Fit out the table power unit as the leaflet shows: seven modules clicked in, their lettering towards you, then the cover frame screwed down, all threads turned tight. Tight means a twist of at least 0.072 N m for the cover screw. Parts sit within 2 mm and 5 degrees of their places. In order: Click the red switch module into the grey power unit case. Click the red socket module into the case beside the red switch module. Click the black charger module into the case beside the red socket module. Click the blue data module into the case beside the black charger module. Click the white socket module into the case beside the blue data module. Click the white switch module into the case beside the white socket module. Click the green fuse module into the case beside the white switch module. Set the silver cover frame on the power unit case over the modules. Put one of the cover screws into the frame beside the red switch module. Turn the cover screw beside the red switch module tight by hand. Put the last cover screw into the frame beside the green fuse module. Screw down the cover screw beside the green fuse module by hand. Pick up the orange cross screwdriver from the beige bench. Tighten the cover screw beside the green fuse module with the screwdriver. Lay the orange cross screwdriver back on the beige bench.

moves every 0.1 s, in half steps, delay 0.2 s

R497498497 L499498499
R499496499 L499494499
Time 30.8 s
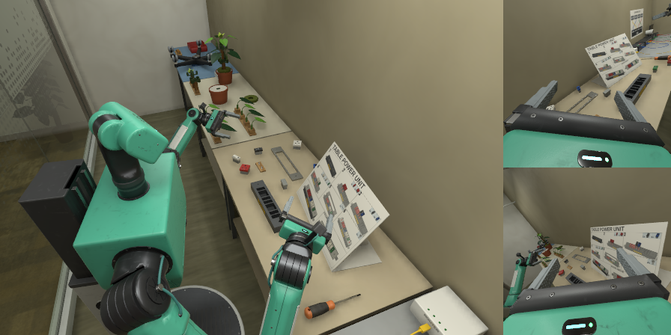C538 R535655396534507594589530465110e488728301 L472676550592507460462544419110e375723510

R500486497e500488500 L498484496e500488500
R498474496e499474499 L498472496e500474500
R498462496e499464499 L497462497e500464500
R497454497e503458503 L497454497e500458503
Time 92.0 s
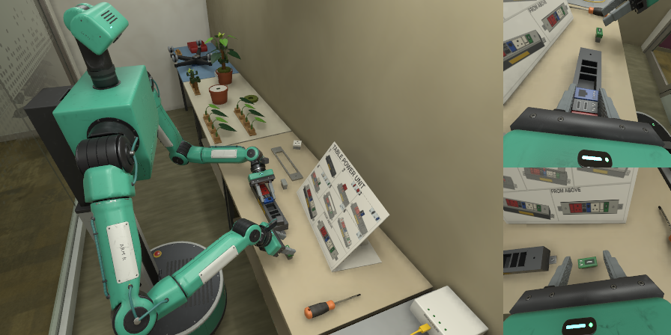C538 R523719411565570528539500408060e418680334 L509724473527555421405501468043e404704540

L500502504504500502500
hold
hold
hold
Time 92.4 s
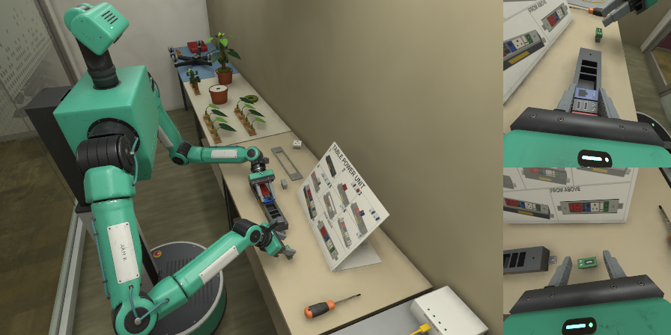C538 R523720412565571528539500408060e418680334 L509724473527555421405501468043e404704541

hold
L498498502500500500500
hold
hold
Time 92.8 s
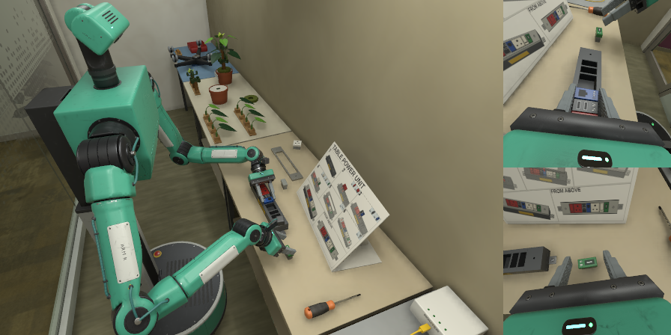C538 R523719412565571528539500408060e418680334 L509724473527555421405501468043e404704540

hold
hold
L498498502500500500517
hold
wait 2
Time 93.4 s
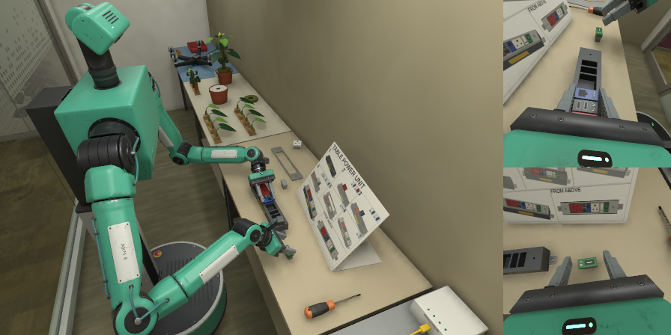C538 R523719412565571528539500408060e418680334 L509724473527555421405501468059e404704540

L500492504502498500500
L501476512504496500500
L509466533502492500500
L521470567500484500500
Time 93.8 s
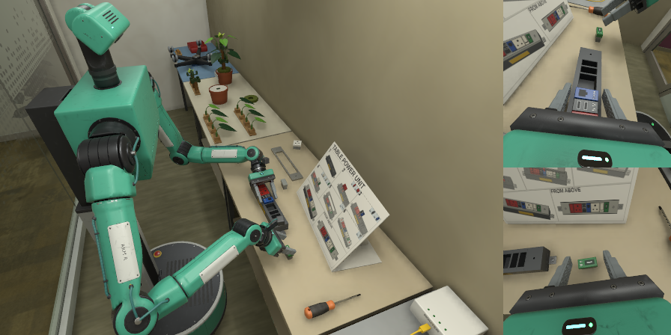C538 R523720412565571528539500408060e418680334 L509723473528556422405501467060e404704541

L532482594500478500500
L539490609500474500500
L540494615500472500500
L540496617500472498500
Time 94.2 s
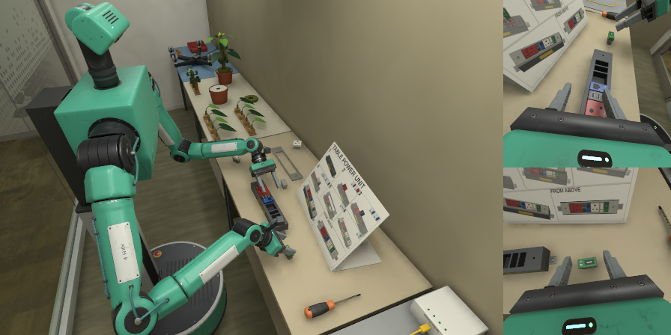C538 R523720412565571528539500408060e418680334 L515717489537557427411501455060e403703547

L542496619500470498500
L542496619500470500500
L540496619500470500500
L540496617500470498500
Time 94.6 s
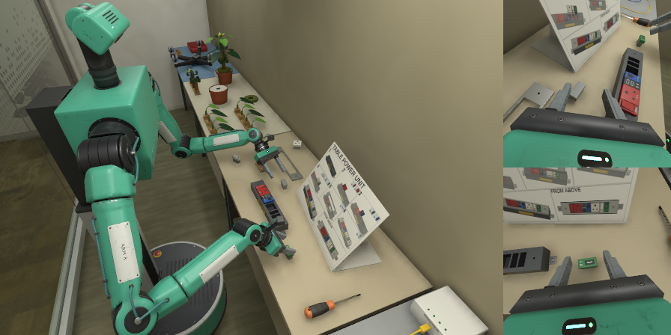C538 R523720412565571528539500408060e418680334 L525717515553556436423501437060e403701554

L540496617502470498500
L540496619502472500500
L540496619500472500500e523482529
L540496619500470498500
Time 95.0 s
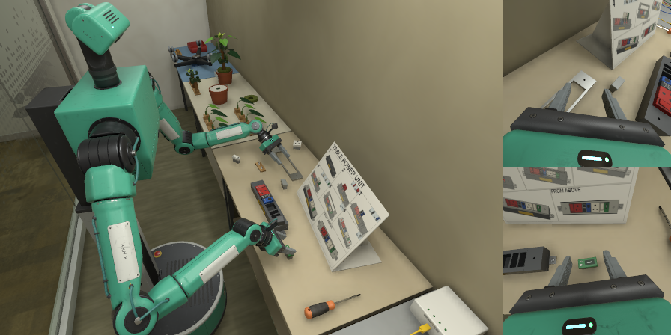C538 R523719412565571528539500408060e418680334 L534716541565556450438501421060e407699559

L538496619500470498500
L538494619500470498500
L536494616502470498500
L533498610502472500500
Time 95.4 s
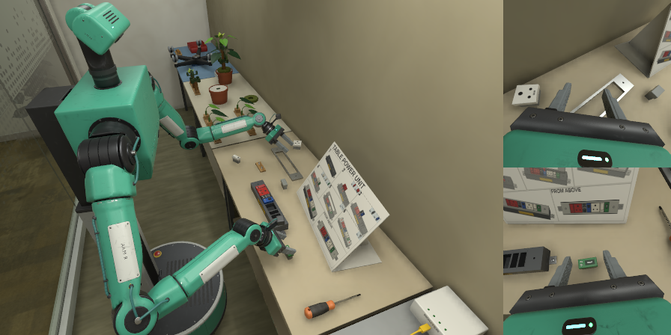C538 R523719412565571528539500408060e418680334 L544716567575555464457501410060e413694564

L527504591500478500500
L520512560500484500500
L509516533502490500500
L503508512
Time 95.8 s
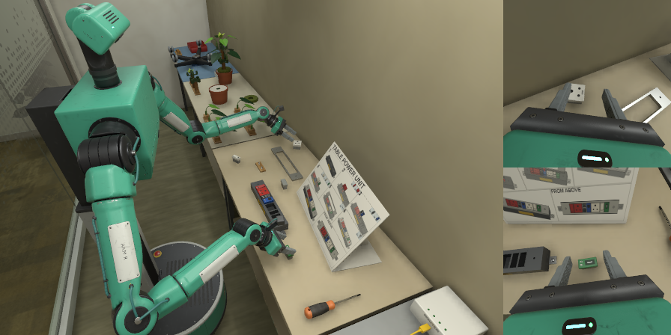C538 R523720412565571528539500408060e418680334 L551717589581555479474501403060e420690567

hold
hold
hold
hold
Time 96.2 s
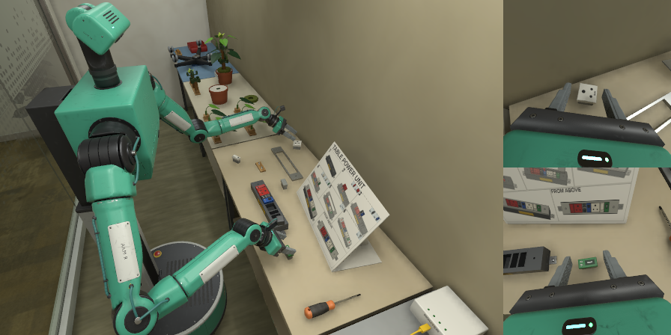C538 R523719412565571528539500408060e418680334 L552718592581556482477502403060e420690567

hold
hold
L498498498
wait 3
L504506496498500498500
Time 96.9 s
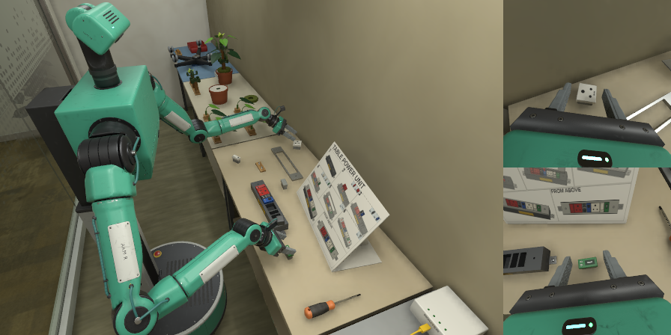C538 R523720412565571528539500408060e418680334 L552718591581556482477502403060e420690567

L511516493
L517526490498502500500
L519532490498502500500
L515528493498502498500
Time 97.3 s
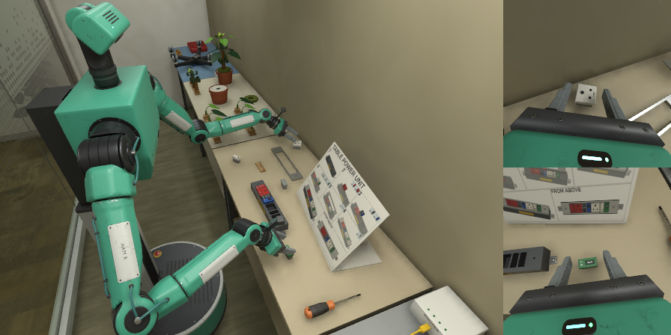C538 R523719412565571528539500408060e418680334 L555722590581555480476501403060e423689565

L504522496
L500512500
L498502500
hold
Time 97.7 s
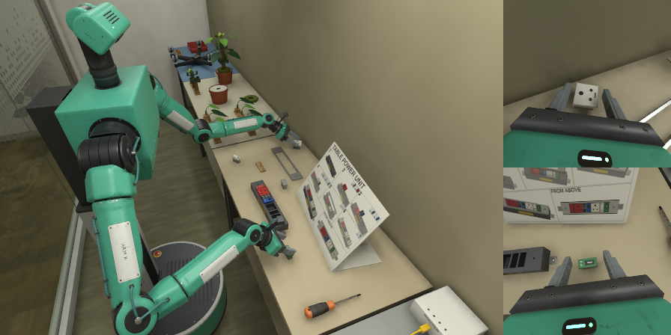C538 R523720412565571528539500408060e418680334 L557728589581554479475500403060e426688564

hold
L498498500500500500460
L498498500500500500460
L498498500500500500460
L498498500500500500490
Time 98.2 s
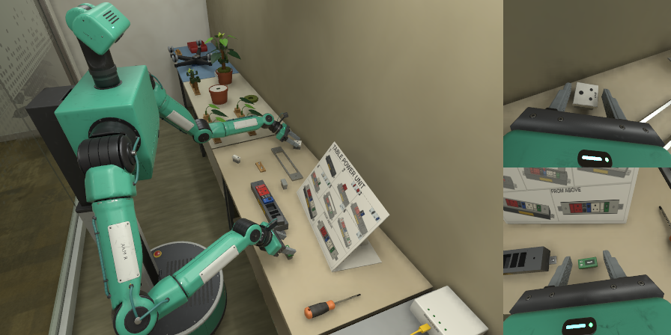C538 R523720412565571528539500408060e418680334 L557728589581554479475500403043e426688564

L498494500500500500490
L498476500500500500490
L498454498e495496514
L495430485500502500500
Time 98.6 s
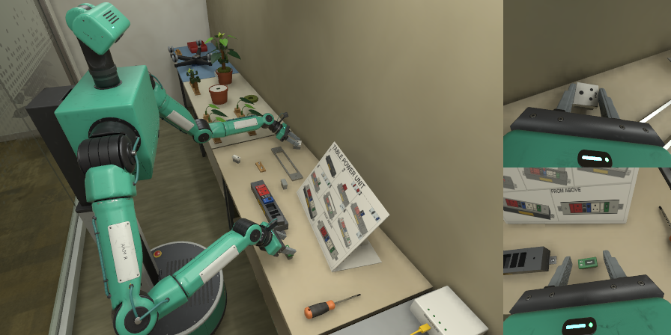C538 R523720412565571528539500408060e418680334 L557726589581554479475500403043e426688564

L487418467500508500500
L475440431498516500500
L465472396498524500500
L460492379500528500500
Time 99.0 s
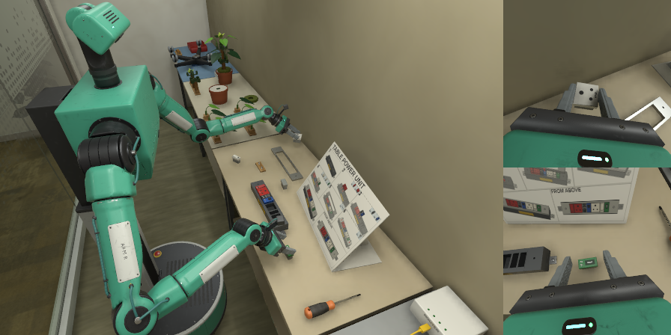C538 R523719412565571528539500408060e418680334 L554711581580554475470500405043e421690566

L459498377500530500500
L457500377498530500500e472522479
L457500377498528500500e474520479
L457500377498528500500e478518478
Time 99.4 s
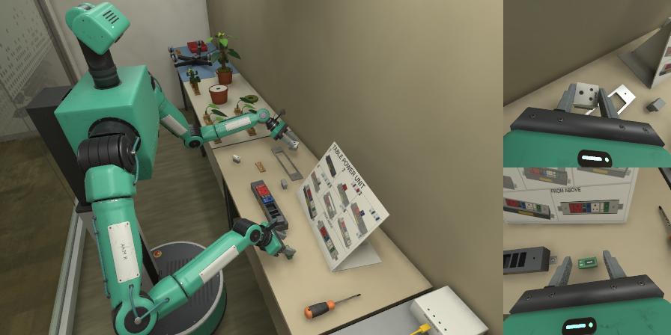C538 R523720412565571528539500408060e418680334 L545710555573555459451500413043e414695560

L457500377498530500500
L456500379498530500500
L454500379500528500500
L456498379500528500500
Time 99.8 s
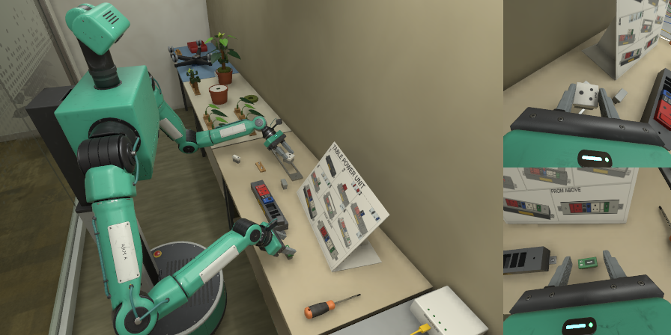C538 R523720412565571528539500408060e418680334 L536711528562554444433500425043e409699555

L456498381498528500500
L456500383498528500500
L454500381500528500500
L454498383500528500500
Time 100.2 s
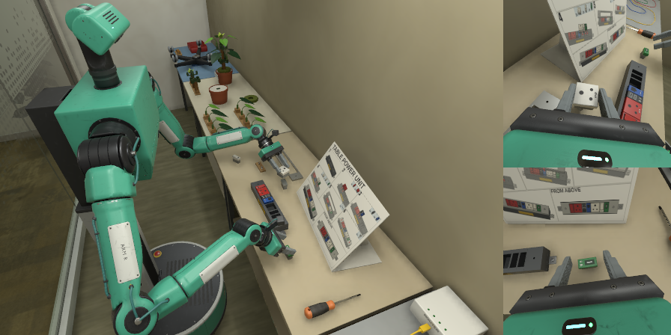C538 R523720412565571528539500408060e418680334 L526711502550554432419500441043e407702548

L454498385498528500500
L457500391498526500500
L462502402500524500500
L471510429500518500500
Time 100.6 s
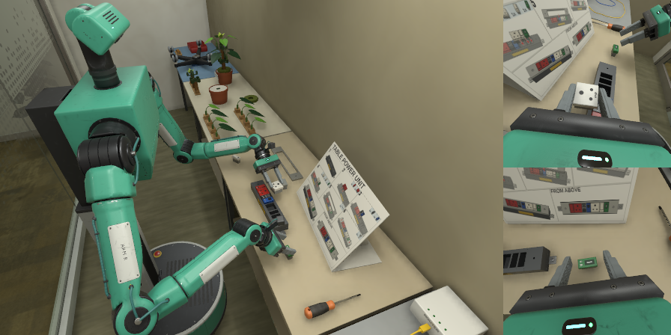C538 R523720412565571528539500408060e418680334 L516711476535554424409500459043e408703540

L480516458500512500500
L488510481
hold
L498500502
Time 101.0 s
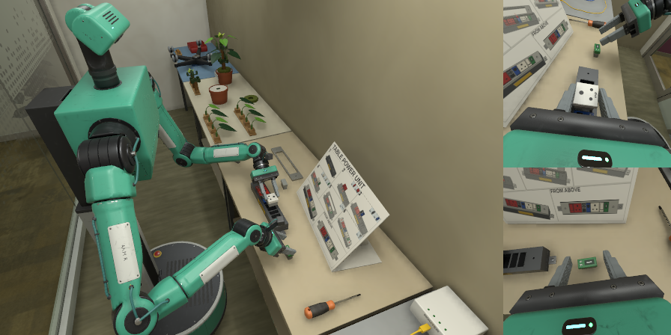C538 R523720412565571528539500408060e418680334 L512714465527554421405500468043e409704536

hold
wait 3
L498496504
hold
hold
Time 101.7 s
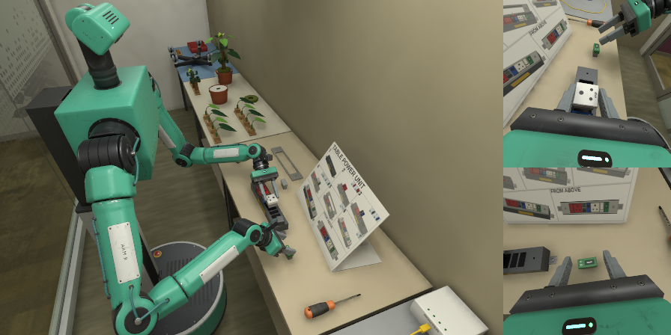C538 R523720412565571528539500408060e418680334 L512714465527554421405500468043e409704536

hold
L498500502
L498504502498500500500
L498506502e501498506
L498508502
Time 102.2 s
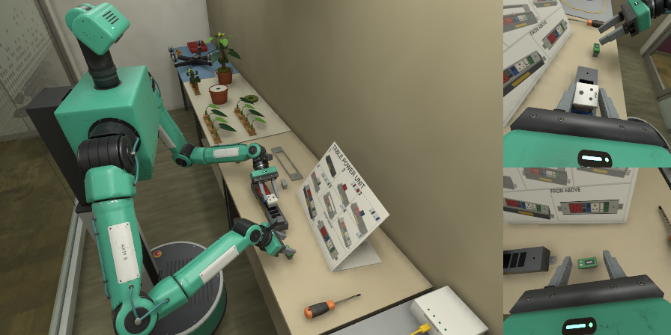C538 R523720412565571528539500408060e418680334 L512714465527554420405500468043e409704536

L498508502
L496510502
L498508502
L498508502
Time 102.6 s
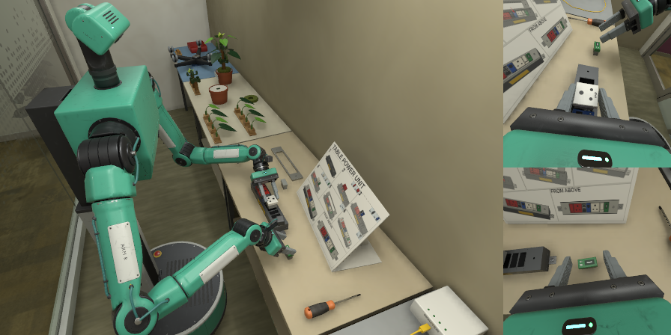C538 R523720412565571528539500408060e418680334 L512717465527554420405500468043e408704536

L498510502
L498510502
L498508500
L498512502
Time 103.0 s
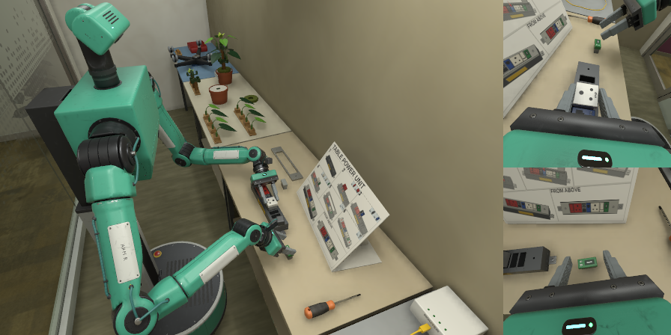C538 R523720412565571528539500408060e418680334 L512719465527554420405500468043e408704536

L500514502
L500510502
L498508502
L498508502
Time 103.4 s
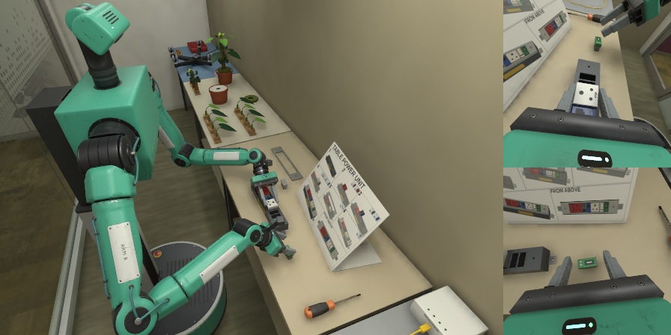C538 R523720412565571528539500408060e418680334 L512722465527554420405499468043e407704536

L500510502
L500510502
L500508502
L498514502500500500500
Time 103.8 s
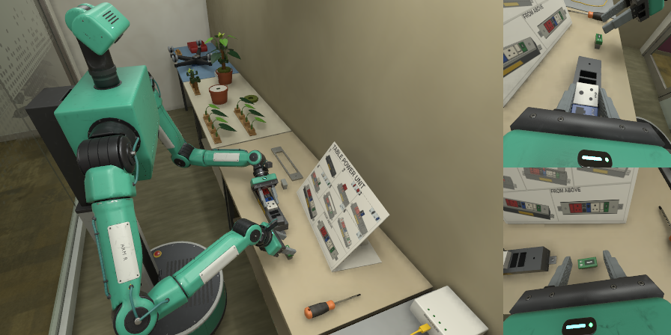C538 R523719412565571528539500408060e418680334 L511724465527554420405500468043e407704536

L498518502
L500524502
L500526502
L500500502
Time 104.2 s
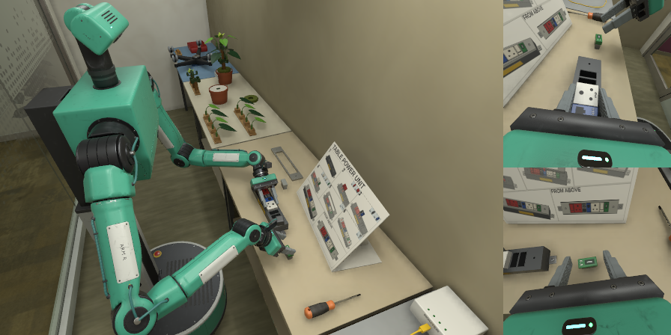C538 R523719412565570528539500408060e418680334 L511724465528553420405501468043e407704535

L500500502502500502500
hold
hold
hold
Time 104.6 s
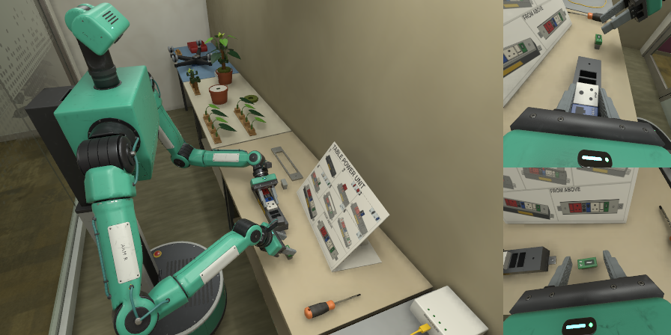C538 R523720412565571528539500408060e418680334 L511724465528553420405501468043e406704535

hold
L498498502500500500500
hold
hold
hold
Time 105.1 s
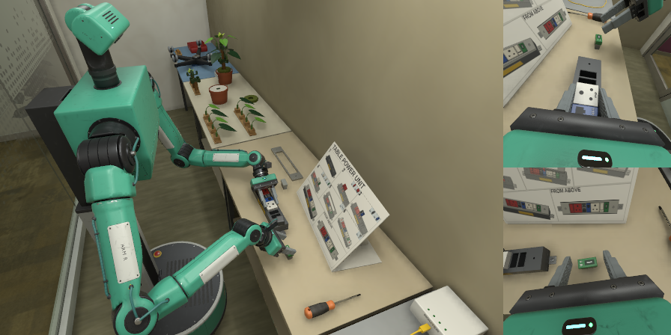C538 R523720412565571528539500408060e418680334 L511724465528553420405501468043e406704535

L498498502500500500517
hold
hold
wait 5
L498494504
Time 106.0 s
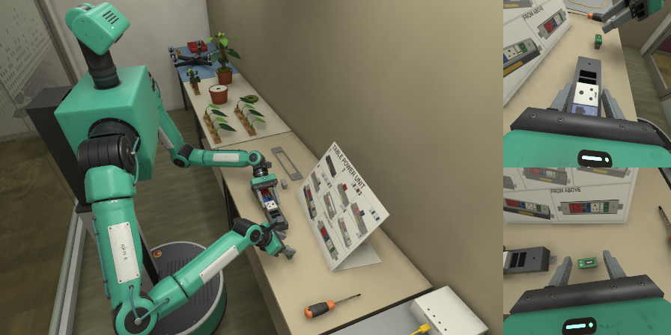C538 R523720412565571528539500408060e418680334 L511724465528553420405501468060e406704536

L495478510504502502500
L487464527510508505500
L467470563519520506500
L450484595527530507500
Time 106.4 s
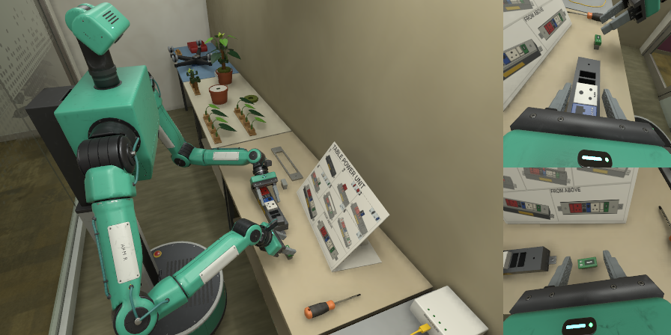C538 R523720411565571528539500408060e418680334 L510720468525556421405500470060e408704538

L442494613531536507500
L439498620534538506500
L439500622536538504500
L439500622536538500500
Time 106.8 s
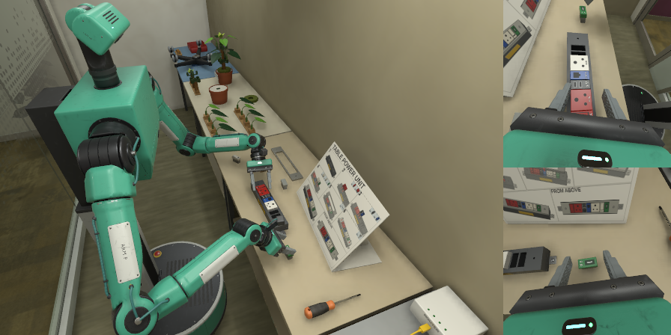C538 R523720412565571528539500408060e418680334 L499718491504574433400500494060e410698558

L441498625536540498500
L441500627537540496500
L443498627535538494500
L443498625535538492500
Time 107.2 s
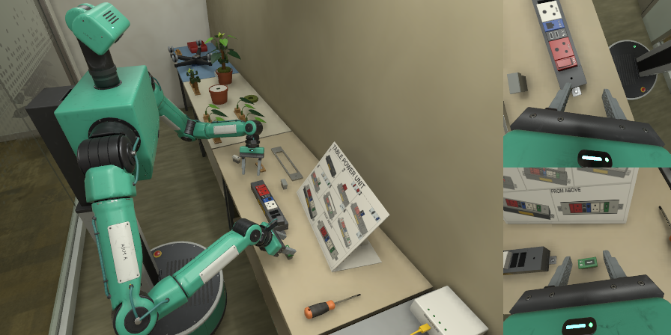C538 R523720412565571528539500408060e418680334 L487719518490590457403500523060e408689577

L445498625535538488500
L447496623534538485500
L452498618530536485500
L459502602526532487500
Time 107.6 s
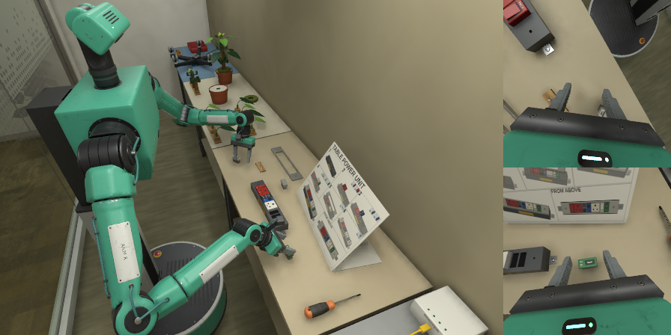C538 R523720412565571528539500408060e418680334 L475718545491598485413500549060e397677596

L470514571519522490500
L482520538511512493500
L492512515504506496500
L498502504
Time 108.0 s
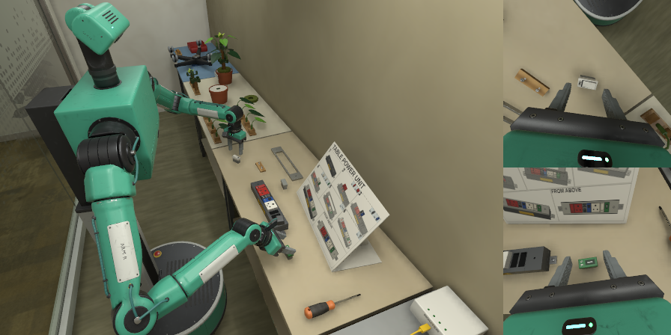C538 R523719412565571528539500408060e418680334 L469721561499600500423499563060e387668605

hold
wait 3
L498500498
hold
L498498498
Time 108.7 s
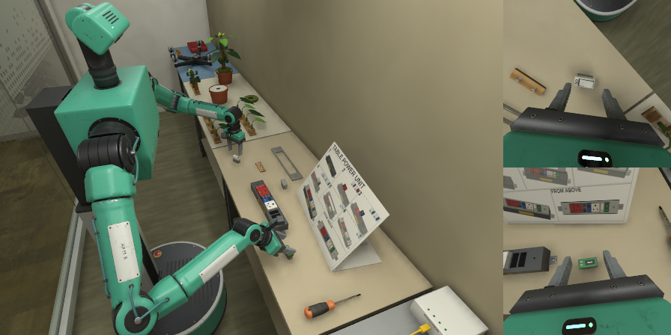C538 R523719412565571528539500408060e418680334 L469722562499600501423499564060e387667605

hold
hold
L500514496
L503530494498500498500
L503536494
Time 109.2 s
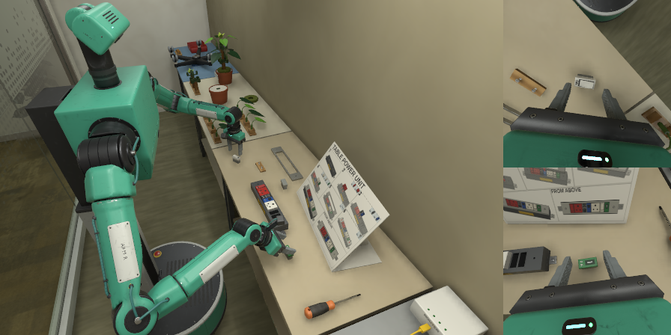C538 R523719412565571528539500408060e418680334 L469723561499600501423499564060e387668605

L500534496500502498500
L498520498
hold
hold
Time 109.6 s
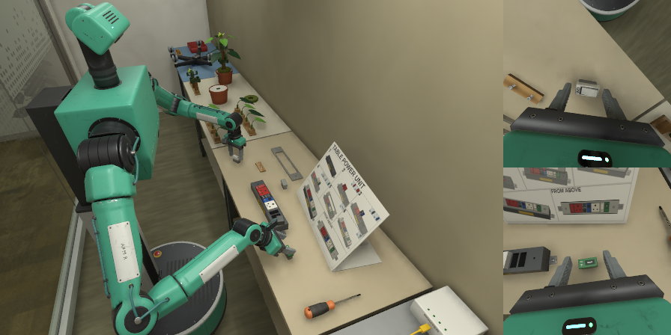C538 R523720412565571528539500408060e418680334 L470730561500600500424500565060e386670603

L498498500500500500460
L500498500500500500460
L500498498500500500460
L498498498500500500490
L498496500500500500490
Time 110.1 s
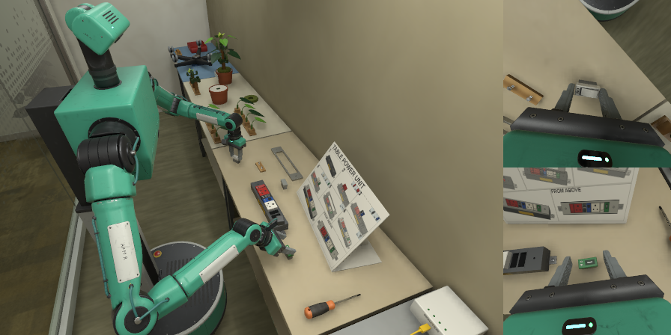C538 R523719412565571528539500408060e418680334 L470730561500600500424500565043e386671603

L498478500500500500490e505488509
L500454498
L503428490500504500500
L508416477500514500500
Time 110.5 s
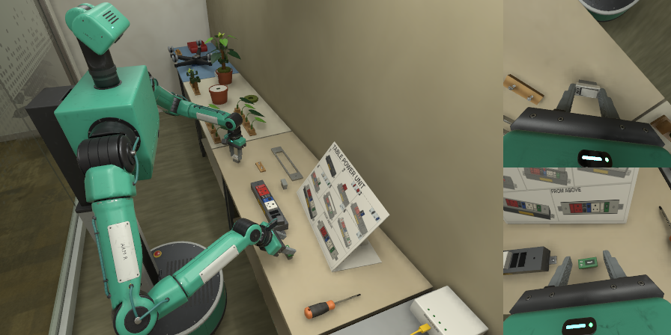C538 R523719412565571528539500408060e418680334 L470727560500600500424500565043e387668604

L524438442500534500500
L540470408498554500500
L547490392500564500500
L550496389500566500500
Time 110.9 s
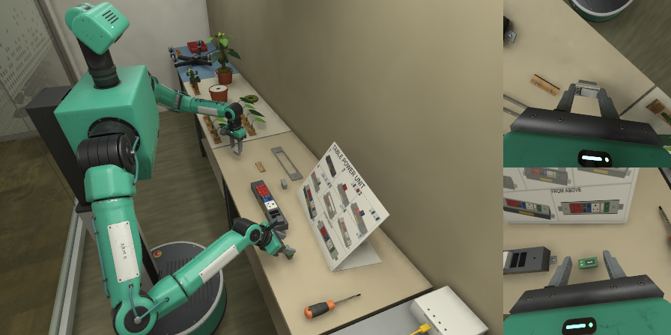C538 R523719412565571528539500408060e418680334 L473713551500600500437500578043e399670601

L548500388498566500500
L548500390498566500500
L546500390498566500500
L548498390498566500500
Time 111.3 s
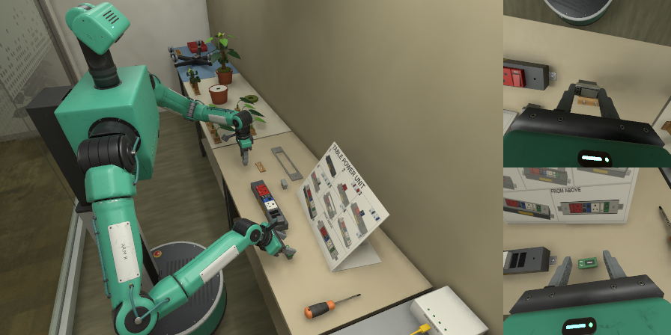C538 R523720412565571528539500408060e418680334 L484712527500600500483500598043e419675588

L548498390498564500500
L548498390498564500500
L548500390498566498500
L547498392498566498500
